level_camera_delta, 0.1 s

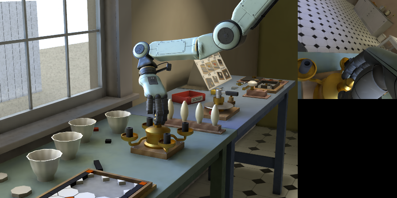R 30 455 1589, -1 100 0, 28 0 -96, 27, tips 19 33 149, 31 79 150, 8 79 149, -13 48 80. Base. Camera 1377, 0 23 97, 100 0 0

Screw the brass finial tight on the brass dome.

R500500499501455498499t500500500i500500500m500500500r500500500 B500500500
